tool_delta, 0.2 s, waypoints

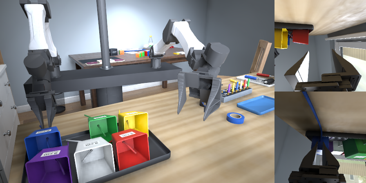R -304 308 528, 26 65 -71, 94 0 35, 16. L 154 249 490, -55 31 -77, 81 0 -58, 75. Camera 364, -1 34 94, 100 3 0

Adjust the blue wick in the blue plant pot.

R483487466502501502514 L500500500
